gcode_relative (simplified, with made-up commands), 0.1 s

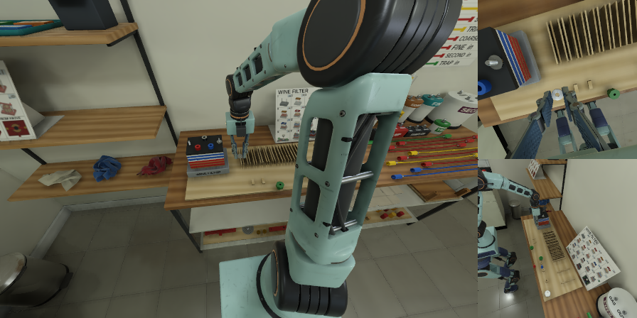R 473 54 167, 0 -1 -100, -2 -100 1, 23. Base. Camera -1 124 638, 68 -9 -73, -14 -99 0

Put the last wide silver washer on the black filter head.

G91 G1 X9.4 Y19.9 Z14.3 A0.0 B0.0 C0.0 S0.0
